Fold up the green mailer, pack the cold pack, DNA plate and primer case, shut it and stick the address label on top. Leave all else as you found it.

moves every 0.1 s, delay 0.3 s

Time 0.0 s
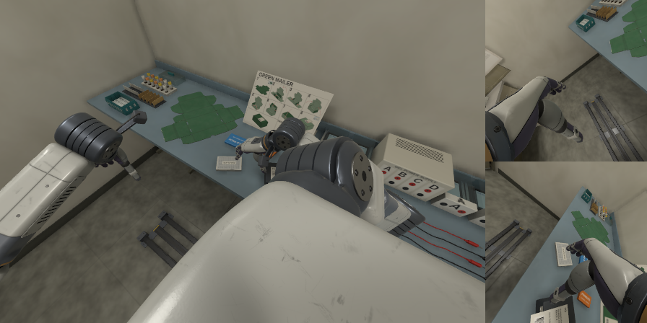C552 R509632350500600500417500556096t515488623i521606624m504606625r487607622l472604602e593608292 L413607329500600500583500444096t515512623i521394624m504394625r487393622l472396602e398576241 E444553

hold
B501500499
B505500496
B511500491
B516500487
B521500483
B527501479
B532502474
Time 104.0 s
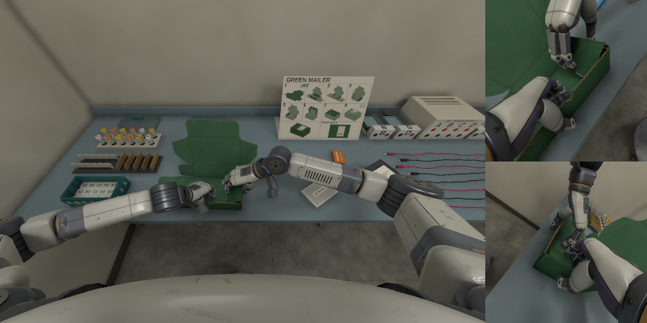C551 R498649334489599502401489505047t515523623i521585625m504586625r487582622l472577609e601597301 L467657326507599491457495410046t515483624i520420625m504424623r488424621l473423609e378595276 E500552

L497471499502502503500m500493501l501495499e494485504
L496450501506504505500m500497500l500498499e491477507
L496441508508502505500r500499500
L499441516509499502500t500499500i500501500m500502500r500501500
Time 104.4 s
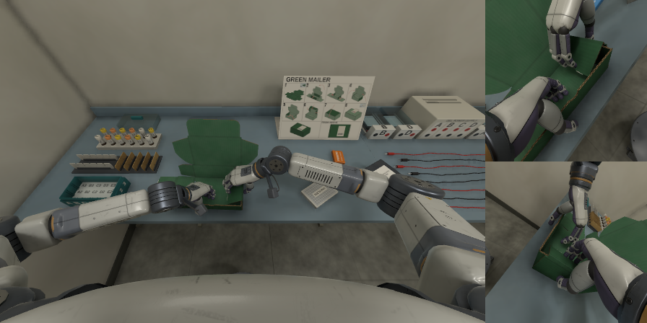C551 R498649334489599501401489505047t515523623i521583625m504586625r488582622l472577609e601597300 L466654323505599489457493410061t515491625i521414625m504415625r488415622l472413610e377594275 E500552

L502444523509496499500t500499500
L503446528508495497500m501500500r500502500l499497499
L504447530508494497500t500495500i500503500m500501500
L504447530509493497500t500499500i500501500l499498499e507486521
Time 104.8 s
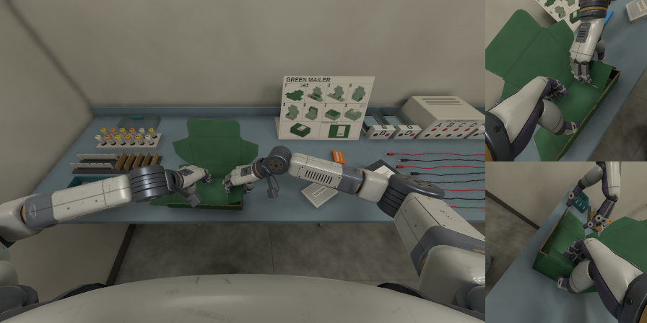C551 R498649334490599501401490505047t515523623i521583625m504586625r487582622l472577609e601597300 L465633326501600500456501410064t515493624i521414625m504413625r488413622l473415610e374585279 E500552

L505448531509493496500t500495500i500503500m500502500
L506449533508495496500t500501500i500499500m500501500l499497499
R506514501 L509453538507497497500
L512460544507499498500i500499500
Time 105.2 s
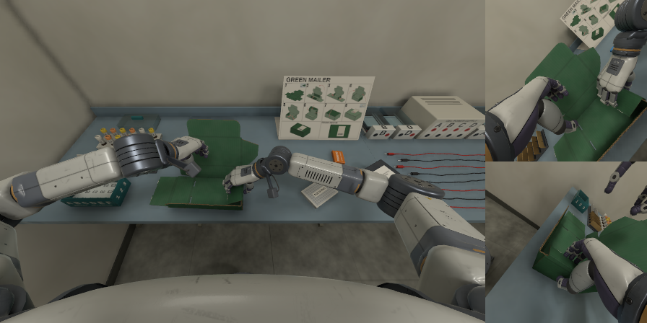C551 R498650334490599501401490505047t515523623i521583625m504586625r487582622l472577609e601597300 L467607339505599515465516408059t515490625i521416625m504415625r488415622l473416611e376580286 E500552

L514477552
L514496555502500499500
R505512501 L510513537e513505512
R503510501 L504523514
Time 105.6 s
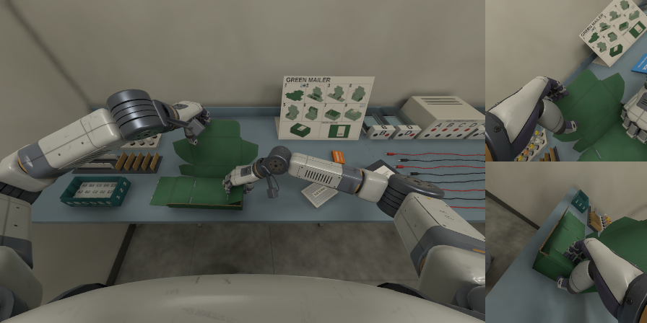C551 R498650334490599501401490505047t515522623i521583625m504585625r488582622l472577609e601597300 L470590353508597524469526408060t515490625i521416625m504415625r488415622l473417611e382576296 E500552

R501508500499501495500 L500527499
R500506500r500499500 L499527495
R500504500i500494500 L499517488
R499502500m500496500r500499500 L500507479
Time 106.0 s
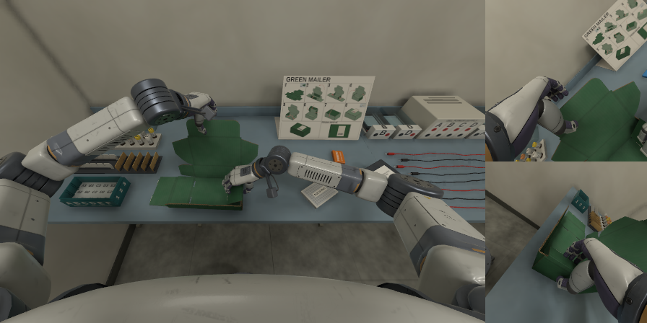C551 R498649334490599501401490505047t515522623i521582625m504585625r488581622l472577609e600597300 L474592367509596526469527409060t515490625i521416625m504415625r488415622l473417611e388577302 E500552

R498501500500500497500t501504500 L499500474
R497499500r500499500 L499500472
R496497500 L498499472
R495496500t500505499i500498500m500499500 L498499473
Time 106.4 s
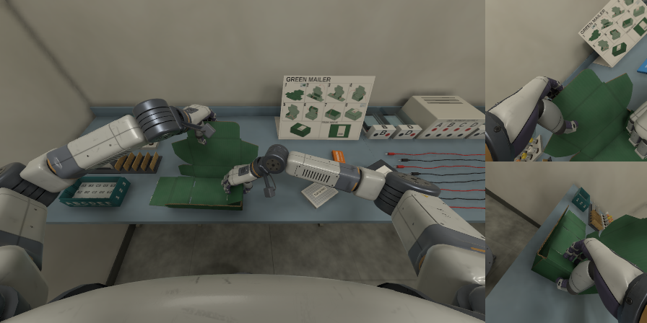C551 R497649333493600500400493506047t515519624i521580625m504583625r488580622l472577609e599596301 L473598362509596526469528409060t515490625i521416625m504415625r488415622l473417611e386581298 E500552

R495495500500500499500t500502500i500499500m500501500 L499499473
R496495500t500499500i500502500m500502500r500502500l500501500 L499500474i501501500e495497494
R497497500t500498500i500503500m500503500l500502500 L500500483e496496497
hold
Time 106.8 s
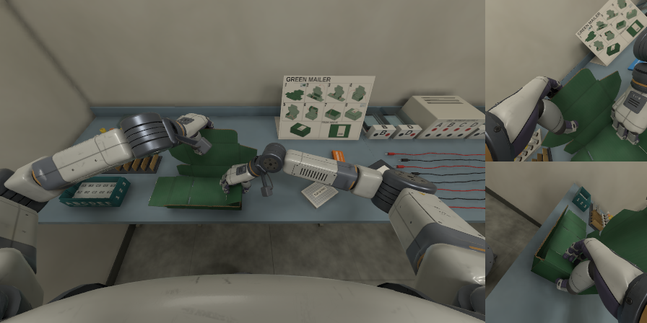C551 R495648333494600501400494506047t515518624i522578625m504581625r488580622l472577609e597596302 L473598350509596526470528409060t515490625i521415625m504415625r488415622l473417611e382581294 E500552

Rm500501500 Li500501500
Rl500501500
hold
hold
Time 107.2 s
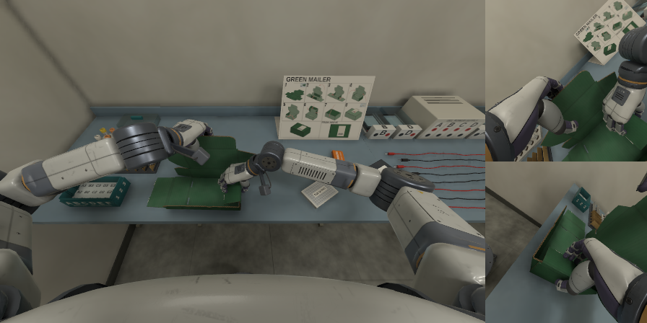C551 R494646333495600501400495506052t515515624i522581625m504584625r488581622l472578609e596595304 L472597343509596526470528409060t515490625i521415625m504415625r488415622l473417611e381580292 E500552

hold
Li499501500
R501500499
R501500498
hold
R500501500
hold
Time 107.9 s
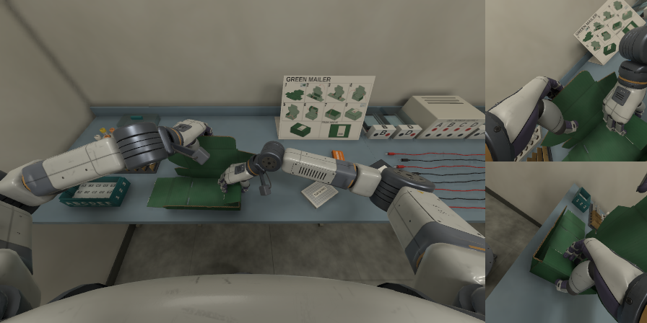C551 R494646333495600501400495506052t515515624i522581625m504584625r488581622l473579609e597595303 L472597343509596526469527409060t515490625i521416625m504415625r488415622l473417611e381580292 E500552

hold
R499504500500499497500t500505500i499497500m500498500r500496500 Li501501500
R498508500499498495500t500508499i499496500
R499509500499499496500r500496500
R501509499500500498500t501506499i500496500m500498500r500497500l500499500
R502510499i500496500
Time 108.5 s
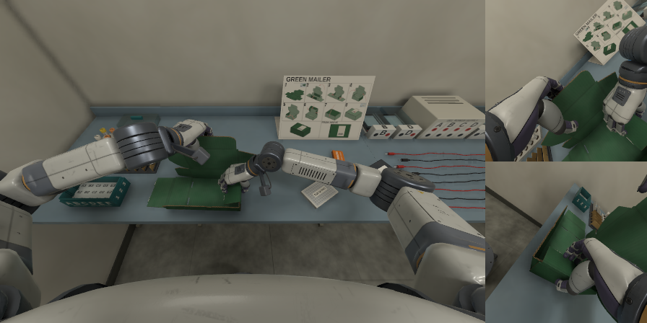C551 R494646333495600501400495506052t515516624i522581625m504584625r488581622l473579609e596595304 L472597343509596526469527409060t515490625i520416625m504415625r488415622l473417611e381580292 E500552

R503511499m500498500
R504512500t501506500
R505513500 L499501501
R506514500
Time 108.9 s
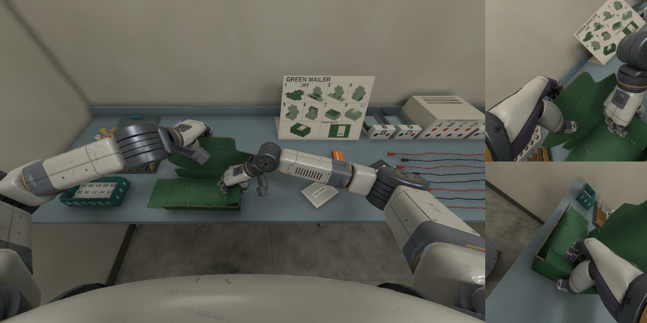C551 R494649333500600500400500505047t515519624i521579625m504582625r488577622l473579609e595596305 L472597343509596526469528409060t515490625i521416625m504415625r488415622l473417611e381580292 E500552

R507515500
R508515500499500498500
R509515500499500499500
R510514500498500500500 Li499501501
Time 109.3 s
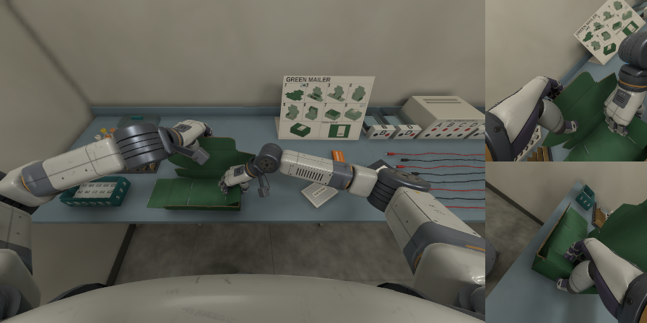C551 R495649333498600501400498504046t515519624i521579625m504582625r487577622l473578609e595596304 L472598343509596526470528409060t515490625i521416625m504415625r488415622l473417611e381580293 E500552

R511514500498501500500r500499500
R511513501498501499500 Li499501500
R510512501499500499500r500499500
R508512501
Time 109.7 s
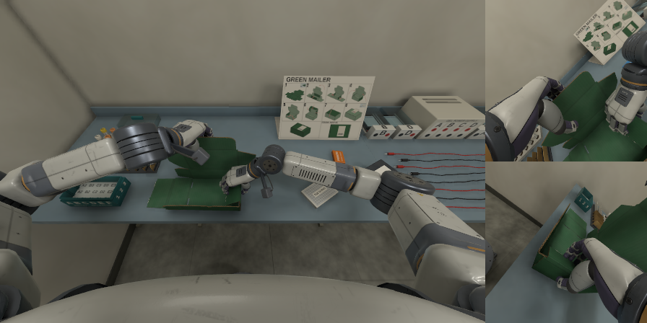C551 R496649333494600502400494504046t515522624i521581625m504584625r487579622l473578609e598597302 L472598343509596526469528409060t515490625i521416626m504415625r488415622l473417611e381580293 E500552

hold
hold
hold
Rr500499500 Li501501500
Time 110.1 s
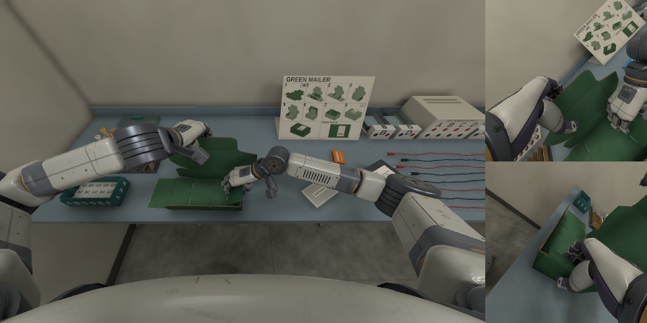C551 R497650333490600501401490504046t516523624i521582625m504584625r487580622l473578609e600597301 L472597343509596526469528409060t515490625i520416626m504415625r488415622l473417611e381580293 E500552

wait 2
L501499495496499502500
L501498488493497503500
L501498485491498503500
L500499485490499503500
L500500485490499503500
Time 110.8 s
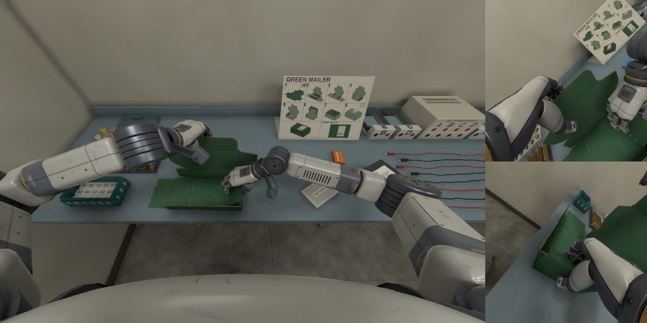C551 R497650333490600501401490504046t516523624i521582625m504585625r487580622l473578609e600597301 L472597342508597524470526408060t515490625i521416626m504415625r488415622l473417611e381579293 E500552

L501501487491500503500
L501501492
Li499503499
hold
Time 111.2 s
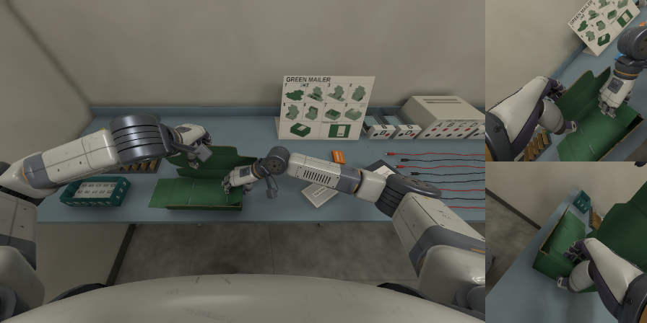C551 R497650333490600501401490504046t516523624i521582625m504585625r487581622l473578609e600597300 L472597335504599512472512405060t515490625i521415626m504415625r488415622l473417611e384578297 E500552

hold
hold
Li500504500
hold
Li501504501
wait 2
L501501500
L501501502i500503500
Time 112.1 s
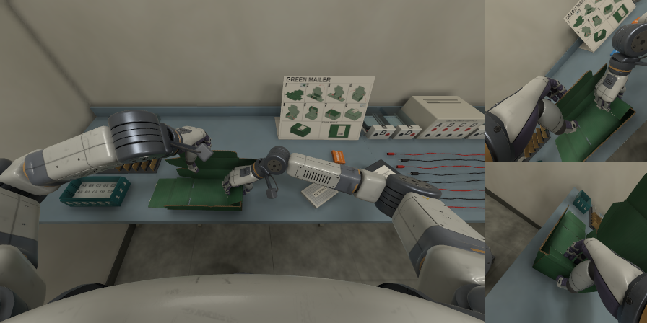C551 R497650333490600501401490504046t516523624i521582625m504585625r487581622l473578609e600597300 L472597333502600507471508405060t515490625i521415625m504415625r488415622l473417611e384577298 E500552

L501500511505500499500
L501500521511500497500
L500501526513500496500
L500502526513500496500
L500502522i500501500
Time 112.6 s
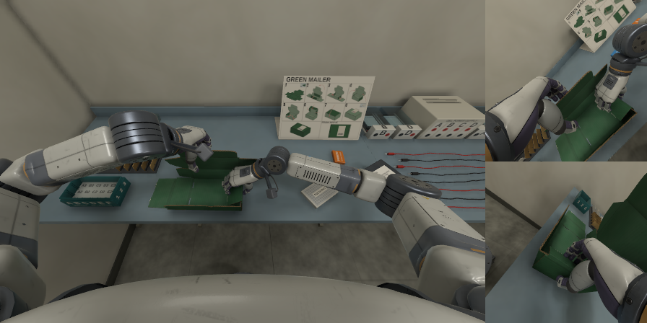C551 R497650333490600501401490504046t516523624i521582625m504585625r487581622l473578609e600597301 L472597334503599510471510405059t515490625i521417626m504415625r488415622l473417611e384578298 E500552

L501501516503500499500i500499500
L502500513i500498500
L501500512
L501501512
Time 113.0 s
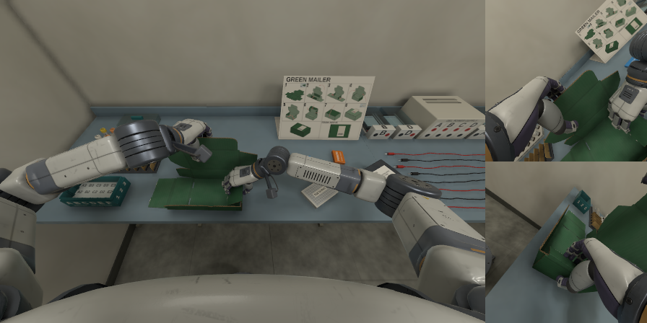C551 R497650333490600501401490504046t516523624i521582625m504585625r487581622l473578609e600597301 L472597343507597525472526408059t515490625i521418626m504415625r488415622l473417611e382580294 E500552

L501501512i500499500
L501502512
L501502512
L501501508
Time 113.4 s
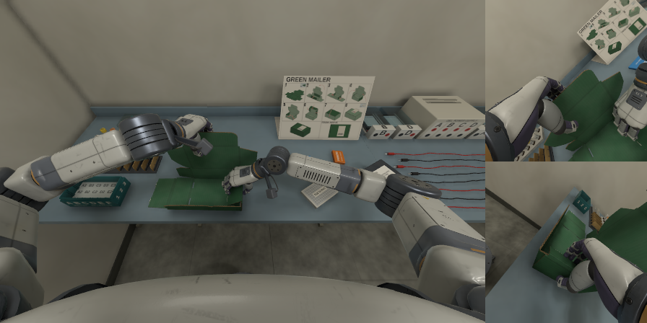C551 R497650333490600501401490504046t516523624i521582625m504585625r487581622l473578609e600597301 L472597349508596526472527408060t515490625i521416626m504415625r488415622l473416611e383581295 E500552

hold
hold
hold
L501501502
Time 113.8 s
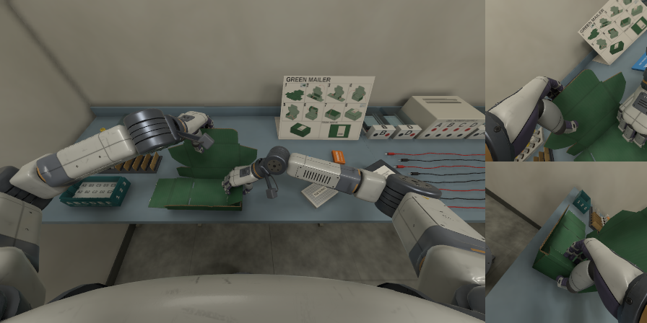C551 R497650333490600501401490504046t516523624i521582625m504585625r487581622l473578609e600597301 L472597352508596526472527408060t515490625i521416626m504415625r488415622l473416611e384581296 E500552

hold
L501499504
L501498506e499495502
L501497508
L501496508500500500500
R506511500499501497500 L501491506
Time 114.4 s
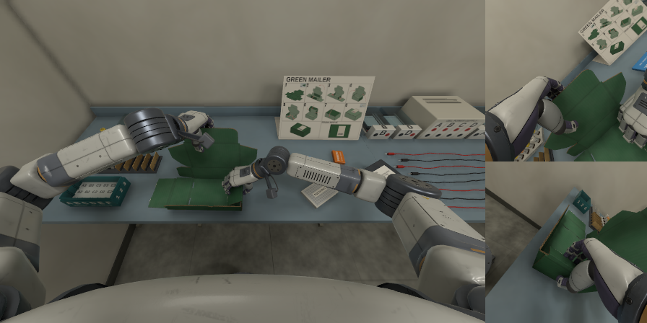C551 R497650333490600501401490504046t516523624i521582625m504585625r487581622l473578609e600597301 L472597353508596526472527408060t515490625i521416626m504415625r488415622l473416611e384581296 E500552

L501485505
L501482505
L501484501499500500500t500499500r500501500l500497498
L500492480493501502500i500501500m500501500
